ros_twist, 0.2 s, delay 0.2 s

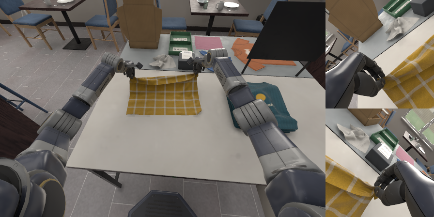R 792 -133 923, 15 3 -99, 97 19 15, 0, tips 15 44 121, 21 56 125, 4 57 124, -13 53 122, -28 55 109. L 725 241 918, 15 0 -99, -99 -1 -15, 0, tips 16 -44 122, 20 -58 125, 4 -57 125, -12 -53 122, -27 -55 109. Base. Head 5 52. Camera 110 7 1431, 61 5 -79, 9 -100 0

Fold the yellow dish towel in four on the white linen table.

right_twist: {linear: {x: 0.021, y: 0.003, z: 0.000}, angular: {x: 0.01, y: -0.03, z: 0.00}}
right_gripper: {position: 0.000}
right_thumb: {thumb_x: 0.000, thumb_y: 0.000, thumb_z: 0.000}
right_index: {index_x: 0.000, index_y: 0.000, index_z: 0.000}
right_middle: {middle_x: 0.000, middle_y: 0.000, middle_z: 0.000}
right_ring: {ring_x: 0.000, ring_y: 0.000, ring_z: 0.000}
right_little: {little_x: 0.000, little_y: 0.000, little_z: 0.000}
left_twist: {linear: {x: 0.006, y: 0.001, z: -0.006}, angular: {x: 0.00, y: -0.04, z: -0.02}}
left_gripper: {position: 0.000}
left_thumb: {thumb_x: 0.000, thumb_y: 0.000, thumb_z: 0.000}
left_index: {index_x: 0.000, index_y: 0.000, index_z: 0.000}
left_middle: {middle_x: 0.000, middle_y: 0.000, middle_z: 0.000}
left_ring: {ring_x: 0.000, ring_y: 0.000, ring_z: 0.000}
left_little: {little_x: 0.000, little_y: 0.000, little_z: 0.000}
cmd_vel: {linear: {x: 0.000, y: 0.000}, angular: {z: 0.00}}
head: {pan: 0.00, tilt: 0.00}
